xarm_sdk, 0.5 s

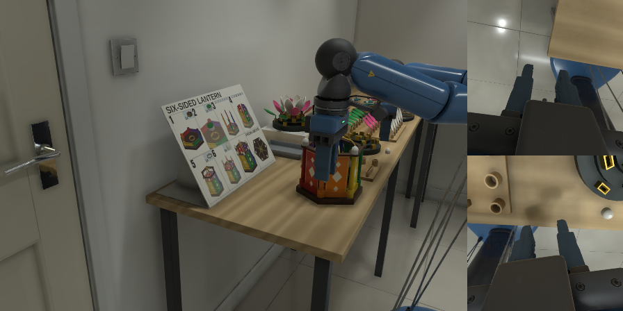R 330 -277 98, 0 0 -100, 24 -97 0, 31. L 336 370 192, 1 0 -100, 0 -100 0, 31. Base. Camera 126 1092 489, 48 -81 -34, -86 -51 0
right.set_servo_cartesian([330.0, -276.7, 98.5, -179.9, 0.0, 14.1])
right.set_gripper_position(280)
left.set_servo_cartesian([336.4, 369.5, 191.8, -179.9, -0.3, -0.2])
left.set_gripper_position(280)
base.move(0.0, 0.0, 0.0)

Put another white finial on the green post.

right.set_servo_cartesian([328.4, -380.2, 56.4, -180.5, 0.0, 1.6])
left.set_servo_cartesian([336.6, 369.6, 191.6, -179.9, -0.3, -0.2])
base.move(0.0, -0.1, 0.0)
